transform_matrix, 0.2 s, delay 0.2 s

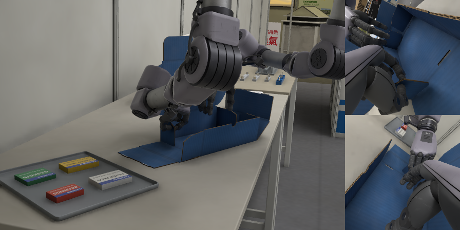R 321 -17 920, 0 0 -100, -15 99 0, 80, tips 15 -1 124, 25 94 125, 5 94 125, -15 94 122, -38 92 108. L 319 154 872, 48 -3 -87, -17 98 -13, 0, tips 14 -38 107, 21 -49 111, 5 -45 63, -12 -43 55, -28 -40 51. Base. Camera -809 824 1242, 83 -50 -24, -51 -86 3
right matrix: -0.989 -0.151 -0.003 0.321 -0.151 0.989 0.001 -0.017 0.003 0.002 -1.000 0.920; gripper: 0.080; thumb: 0.015 -0.001 0.124; index: 0.025 0.094 0.125; middle: 0.005 0.094 0.125; ring: -0.015 0.094 0.122; little: -0.038 0.092 0.108
left matrix: -0.860 -0.167 0.483 0.319 -0.208 0.978 -0.033 0.154 -0.467 -0.129 -0.875 0.872; gripper: 0.000; thumb: 0.014 -0.038 0.107; index: 0.021 -0.049 0.111; middle: 0.005 -0.045 0.063; ring: -0.012 -0.043 0.055; little: -0.028 -0.040 0.051
base: 0.000 0.000 0.000

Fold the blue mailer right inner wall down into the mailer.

right matrix: -0.989 -0.150 -0.003 0.319 -0.150 0.989 0.001 -0.017 0.003 0.002 -1.000 0.931; little: -0.038 0.093 0.107
left matrix: -0.866 -0.159 0.474 0.317 -0.196 0.980 -0.030 0.153 -0.460 -0.119 -0.880 0.865; thumb: 0.021 -0.058 0.097; index: 0.020 -0.026 0.087; ring: -0.012 -0.042 0.056
